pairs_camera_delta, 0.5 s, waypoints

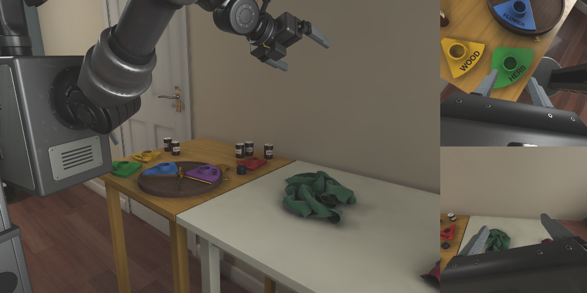R 196 -217 730, 79 21 57, 61 -24 -76, 110. L -428 -9 1188, 51 86 3, -39 26 -88, 65. Camera 1237, -2 -96 -28

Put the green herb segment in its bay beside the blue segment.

R: position x=+0 y=+0 z=+0 rotation rx=+0.0 ry=-0.3 rz=-0.1 | L: position x=+41 y=+36 z=+3 rotation rx=-0.3 ry=-5.0 rz=-2.8
